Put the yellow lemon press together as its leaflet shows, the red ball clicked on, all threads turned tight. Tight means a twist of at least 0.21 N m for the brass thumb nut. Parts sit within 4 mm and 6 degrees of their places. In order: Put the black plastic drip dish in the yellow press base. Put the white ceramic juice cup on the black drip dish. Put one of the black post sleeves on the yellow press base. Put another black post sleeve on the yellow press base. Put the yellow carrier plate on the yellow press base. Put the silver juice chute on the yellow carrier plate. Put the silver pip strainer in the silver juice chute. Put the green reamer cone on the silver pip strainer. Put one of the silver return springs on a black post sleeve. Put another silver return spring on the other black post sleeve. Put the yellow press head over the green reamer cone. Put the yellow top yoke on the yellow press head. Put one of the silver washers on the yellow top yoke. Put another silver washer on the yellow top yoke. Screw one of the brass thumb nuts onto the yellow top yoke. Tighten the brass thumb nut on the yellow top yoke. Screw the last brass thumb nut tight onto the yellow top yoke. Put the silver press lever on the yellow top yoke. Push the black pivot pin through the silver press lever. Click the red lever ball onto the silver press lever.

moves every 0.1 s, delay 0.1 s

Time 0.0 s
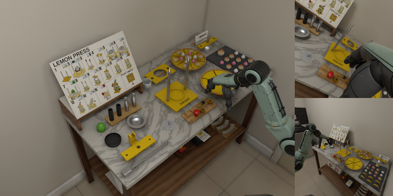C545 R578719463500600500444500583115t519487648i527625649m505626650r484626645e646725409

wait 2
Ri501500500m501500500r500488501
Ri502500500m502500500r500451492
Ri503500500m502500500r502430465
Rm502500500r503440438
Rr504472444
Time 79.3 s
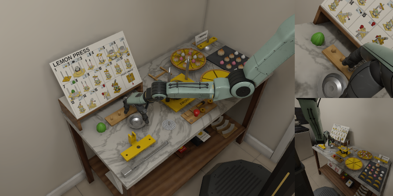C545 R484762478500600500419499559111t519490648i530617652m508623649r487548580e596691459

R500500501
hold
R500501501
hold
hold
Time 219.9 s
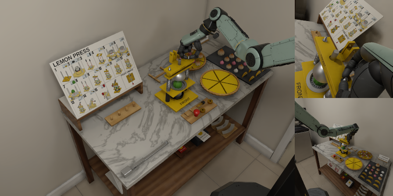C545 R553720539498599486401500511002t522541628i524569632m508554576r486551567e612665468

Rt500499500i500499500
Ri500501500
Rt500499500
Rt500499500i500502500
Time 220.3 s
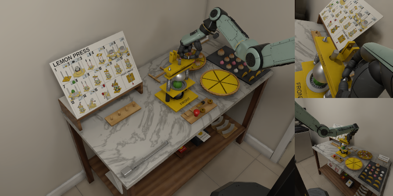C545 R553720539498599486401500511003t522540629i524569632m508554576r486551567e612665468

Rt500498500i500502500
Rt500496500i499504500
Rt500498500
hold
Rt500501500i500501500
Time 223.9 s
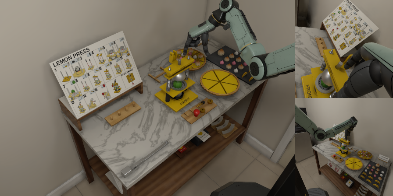C545 R562705528498599487401500511060t520502651i520609651m508553589r486549580e618675457

R524534476501505500500t500501498i500493500
R523538479501507500500t500505500i500490500
R522541483502508499500t500508500i500489500
R520543486502509499500t500511500i500489500
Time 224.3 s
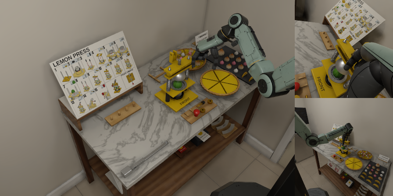C545 R573723518497599489402500522049t520507649i520599650m508553589r486549580e625684440

R518544489503511499500t500510500i500489500
R517545492503512498500t500510500i500490500
R515546494503513498500t500510500i500495500
R514547497504514498500t500510500i500496500
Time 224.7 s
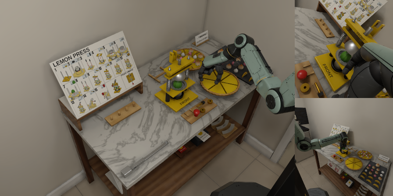C545 R580740514498600493407500536033t520518649i520588650m508553589r486549580e629689427

R512545498504514498500t500501499i500495499r500500499
R510540500504513498500t500499500i500499500r500499500
R507533500504511498500t500501500r500500501
R505523500503507498500t500502500i500499500r500500501
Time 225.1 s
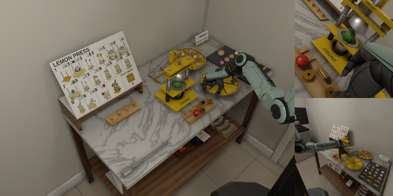C545 R585759514499600498416501554027t520522649i520585650m508553589r486548579e631691419

R503513500502504499500t500506499i500494499m500500499r500501498
R501505501t500502500i499500500m500500501r500500499
hold
Rr500500501
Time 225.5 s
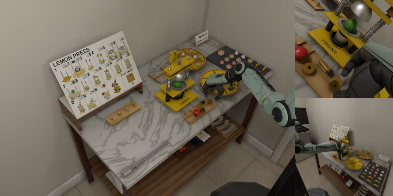C545 R586764514500600500419501559022t520526648i520583650m508552589r486549579e631691418

Rr500500501
R500502500t500501500
R500506500t500501500
R500511500500501500500
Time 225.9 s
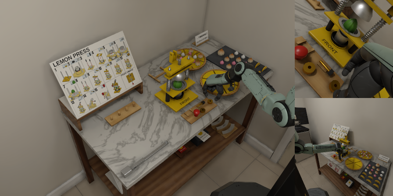C545 R586765514501600500419501559023t520526649i520585650m508553590r486548580e631691418

R500515501
R500517500
R500514500
R500510499
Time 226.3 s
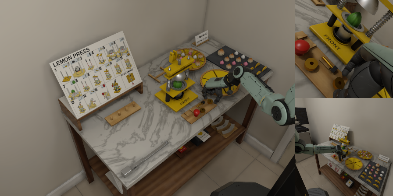C545 R586772514501600500419501559023t520527649i520585650m508553590r486548580e631691420

hold
R500501500
hold
Rt500503500i501497500
Rt500506500i501493500
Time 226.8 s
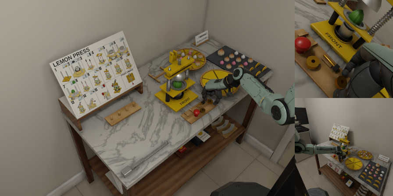C545 R586773514500600500419500559023t520527649i520585650m508553590r486548580e631691420

Rt500509500i501490500
Rt500511500
Rt500504500i501494500
Rt500501499i501496499m499500499
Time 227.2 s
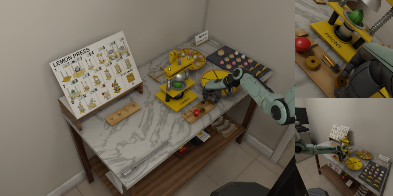C545 R586773514500600500419500559012t520534649i520579651m508553590r486548580e631691420

Rt500504498i501492498m500500497r500500497
Rt500509497i501489496m500499496r500500496
Rt501510497i501490497m500500496
Rt501512497i502490497m500500496r500500496
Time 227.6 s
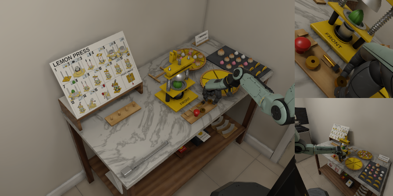C545 R586773514500600500419500559012t520533649i521576650m508552587r486549577e631691420

Rm500500496
Rm500500496r500500497
Rm500500496r500501497
hold
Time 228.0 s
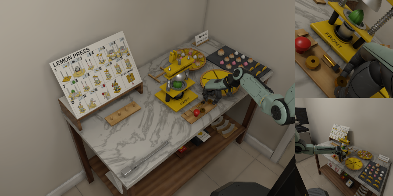C545 R586773514501600500420500559012t520534648i521576650m508553582r486549573e631691420

Rt501511498m500500496r500501497
R500498500
R500492500m500501497r500501497
R500484500
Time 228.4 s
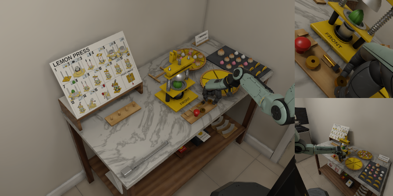C545 R586773514501600500419501559012t520534649i521576650m508553577r486550570e631691419

R499474500500500501500
R497466502m500501499r500501499
R493460505
R490456507
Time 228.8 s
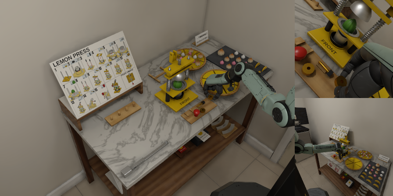C545 R585760515500600500420499559012t520534649i521576650m508554576r486551568e631691417

R487454509
R486453510
R485454511499500499500
R483455513
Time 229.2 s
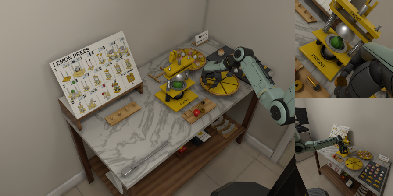C545 R580740519500600500420500559012t520534649i521577650m508554576r486551567e629690423

R481456515499500499500
R480458517498500499500
R478459519498499498500
R476462521
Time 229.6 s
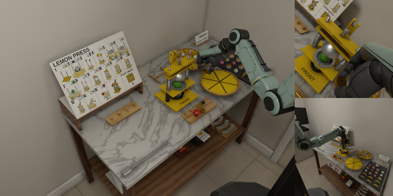C545 R570719527502600498419503559012t520534649i521577650m508554576r486551567e623686436

R473465523499500498500
R472471523499500499500
R471484521500500502500
R476497517502500503500
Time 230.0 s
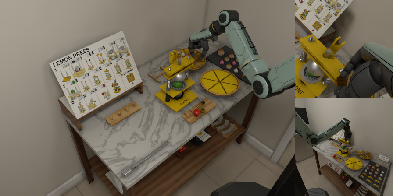C545 R560707535504600497419505559012t520534649i521577650m508554576r486551567e615678450

R484505510503500503500
R492507505
R497505501502500502500
hold
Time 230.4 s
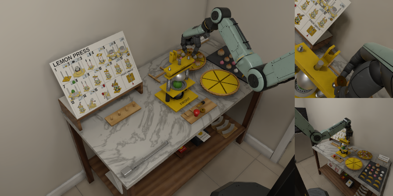C545 R553709540501600499419501559012t520534649i521577650m508554576r486551567e613677451

hold
hold
hold
R501502500
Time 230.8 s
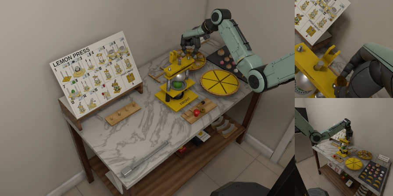C545 R553709540500600500419500559012t520534649i521577650m508554576r486551567e613677450

R501504501
R500505501
R500505500
R500504499
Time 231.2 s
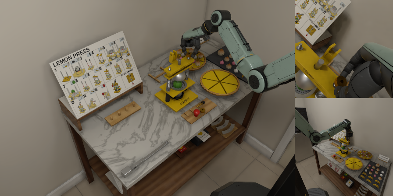C545 R553711540500600500419500559012t520534649i521577650m508554576r486551567e614678450

R500504500
R500503500
R500503500
hold
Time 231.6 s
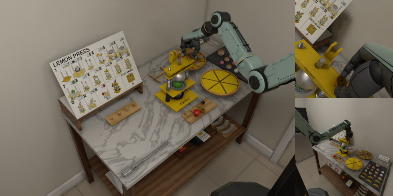C545 R553713540500600500419500559012t520534649i521576650m508554576r486551567e614678450

hold
R500500499t501509498i500491498
R501501498499501500500t500504499i500496499
R504501496t500499500i501500500
R508501494i501500500
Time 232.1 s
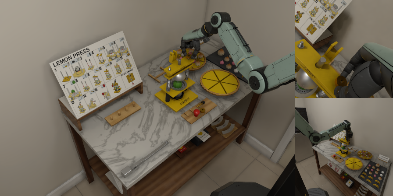C545 R554713540500600500420500560013t520534648i520578650m508554576r486551567e614678449

R511501498t500498500
R513501502t500498500i500496499
R515502504t500497500i500495498
R512502504t500496500
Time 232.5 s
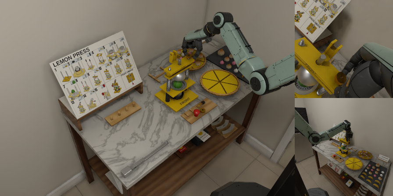C545 R558713540499600500420500560019t520532648i520586651m508554576r486551567e616679449

R493502512
R475500519i501494499
R478499510i500499500m500499503r500499503
R491500496i500502500m500499507r500499506
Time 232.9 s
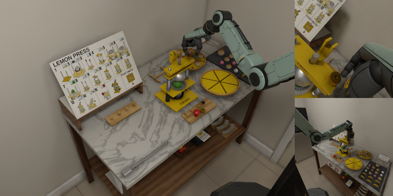C545 R553713545500600499420500560019t520528649i521579649m508554576r486551567e612675454

R498500488t501503500i499503501r500499506
R497500486m500499506r500499505
R492499488t504504500m500500502
R488500491t505505500m500500502r500499501
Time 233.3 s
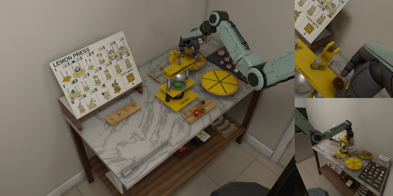C545 R552713541500600500420500560022t516526649i520583650m508553583r486550574e612677451

R486501494t506506500
R489500494500500500500t505509499
R507500487t503510499
R525500480t501509499
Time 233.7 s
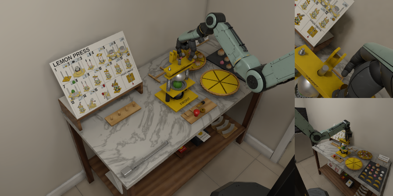C545 R548713538500600500420500559020t522529649i520583650m508553584r486549575e612678448

R522500489t498501500m500500501r500500501
R509499503t497497500m500500502r500500503
R503500512t497496500i500498499m500500502
R505500515i499497499m500500502
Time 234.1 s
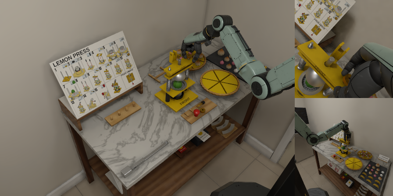C545 R554713534500600500419500559018t521532649i521585651m508553586r486549577e615680446

R509500514
R514499510i499496499
R515499505i500495499
R510500504i501493499
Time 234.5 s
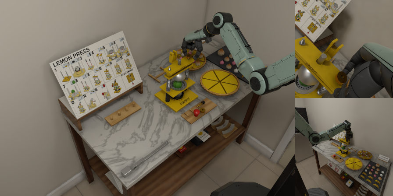C545 R558714540500600499420500559020t520530649i519587650m508553587r486549578e616679449

R491500513
R474500520i501493499
R479500511i500499500m500500501r500499501
R492500496i500502500m499500502
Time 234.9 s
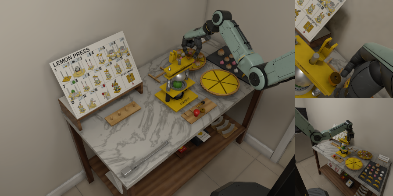C545 R553714546500600499420501559018t519529649i520580649m508553587r486549578e612674455

R498499487
R497499485
R492500487t504503500i499501501
R488501491t505503500
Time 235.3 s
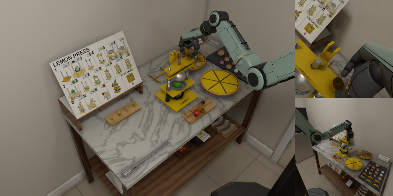C545 R551713541500600500420500559022t516526649i520582650m508553589r486548579e612677451

R486501494t506505499
R489500495t506508499
R507500487t503510499
R525500480
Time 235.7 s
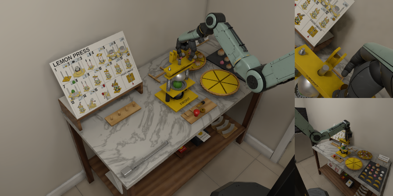C545 R548714538500600500420500559021t522528649i520583651m508553589r486548579e612678448

R522500488t498502500r500500501
R509499504t497498500
R503500513t497497500i500498499
R505500515i499497498
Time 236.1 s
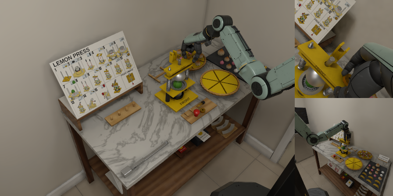C545 R554714535500600500419500559018t521532648i520585651m508553589r486548580e615680446

R509500513t499498500
R514499510i500496499
R515499505i500495499
R510500504i500493499
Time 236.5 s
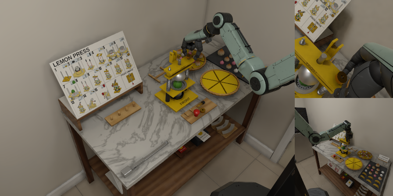C545 R558714540500600499420500559021t519530648i520587650m508553589r486548580e616679449

R491500512
R474500520i500493499
R478500511i500499500
R492500496i500502501
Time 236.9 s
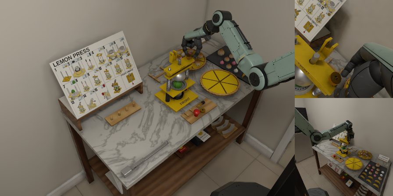C545 R553714546500600499420501559018t519529649i520580649m508553589r486548580e612674455

R499499487
R497499485t504503500
R492500488
R488500491t505504500
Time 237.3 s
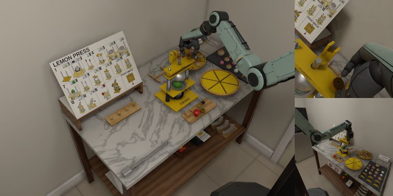C545 R552714541500600500420500560022t516527649i520582650m508553589r486548580e612677451

R486500494t506506500
R489501495t505509500
R507500487t503510499
R525500479t500509499
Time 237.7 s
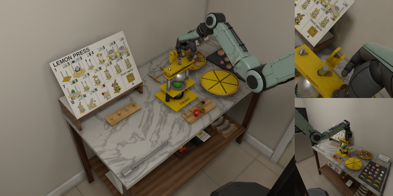C545 R548714538500600500420500559020t522529649i520583650m508553589r486548580e612678448

R522500489t498501499
R509499504t497497500
R503500513
R505500516i499498499
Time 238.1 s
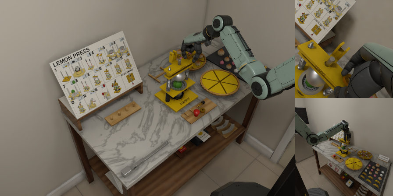C545 R554714535500600500419500559018t520531649i521585651m507553589r486548580e615680446

R509500513i498497499
R514499509
R515499505i499495499
R510500504i500494499
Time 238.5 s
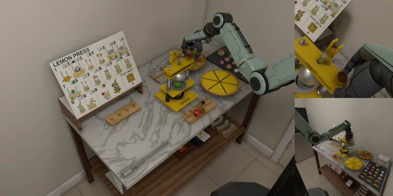C545 R558714540500600500420500559020t520530649i519586650m508553589r486548580e616679449

R491501512i500493499
R474501520t500499500
R479500511i500499500
R492499496i500501500m500500501
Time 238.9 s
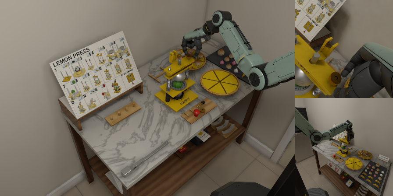C545 R553714546500600499420501559019t519529649i520581650m508553589r486548580e612675454

R498499487i500502501
R497499485t503503500
R492500487t504503500
R488501491t505504500
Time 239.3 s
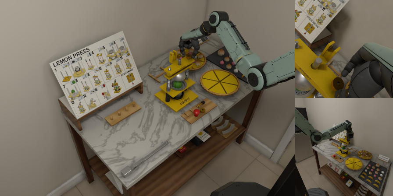C545 R551714541500600500420500559022t516526649i520583651m508553590r486548580e612677451

R486501495
R489500495t505508499
R507499487t503510498
R525500479t501509498
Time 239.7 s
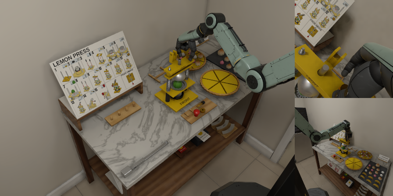C545 R548714538500600500420500559021t522528649i520583651m508553590r486548580e612678448

R523500483t499502500
Rt497497501
R502500499i499498499
hold
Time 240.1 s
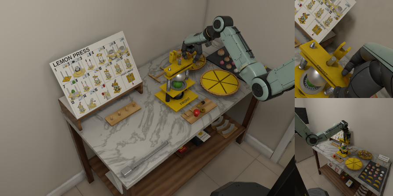C545 R555714532500600500420500559019t521531649i520586651m508553590r486548580e616681443

R501501501i499496499
R501500505
R501499510i500497499
R503500514
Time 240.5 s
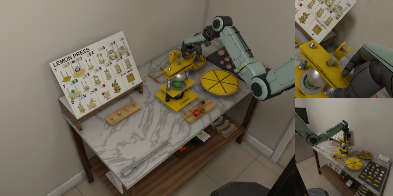C545 R554714533500600499419500559018t520530649i520583650m508553590r486548580e615680445

R506500516
R510500515
R513500511i499495499
R515499505i499494499
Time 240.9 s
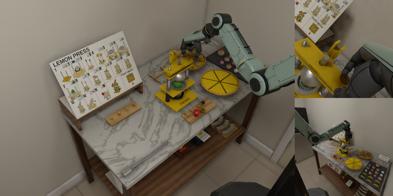C545 R556714539500600499419500559020t520530649i520586650m508553590r486548580e615679449

R511499503
R492500512i500493499
R474500520i500493499
R478500511i500499500
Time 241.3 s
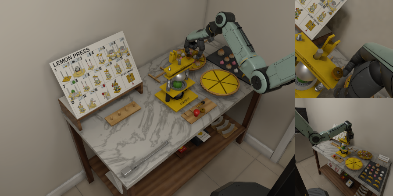C545 R556714543500600499420500560017t520530649i520580649m508553590r486548580e613675454

R492500496i500502501
R498500488i499503501
R497500485
R492499487t505503500
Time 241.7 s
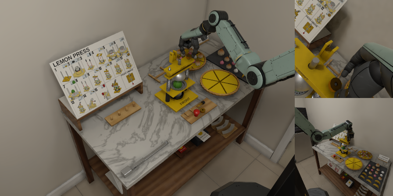C545 R552714543500600499420501559020t516528649i520582650m508553590r486548580e613676451

R488500491
R485501495t506505499
R489500495t505508499
R508499486t502510498
